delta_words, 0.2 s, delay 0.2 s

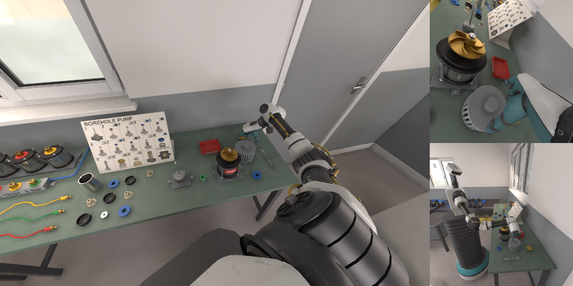R 187 586 595, 0 100 0, -96 0 28, 71, tips 15 -11 123, 16 106 124, 6 44 80, -10 40 66, -21 39 59. Base. Head -35 45. Camera 716, 0 71 70, 100 0 0

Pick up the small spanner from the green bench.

R right 4 near 2 tipnear 1 cw 1 close 12t500511501i499484500m501500494r500500500l500500499
